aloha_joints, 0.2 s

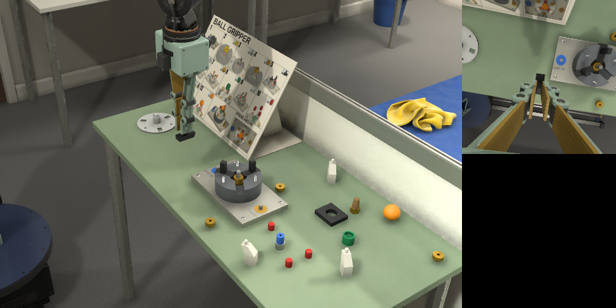R joints -16 44 103 0 34 -54, 771 209 915, -2 0 -100, 93 -36 -1, 11. Torso joints 157. Base. Camera 1599 -835 1693, -46 70 -55, 83 55 1
[-0.273, 0.763, 1.805, 0.007, 0.589, -0.940, 0.06, 0.157, 0.000, 0.000, 0.000]

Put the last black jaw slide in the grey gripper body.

[-0.247, 0.797, 1.698, 0.000, 0.643, -1.255, 0.00, 0.157, 0.000, 0.000, -0.001]
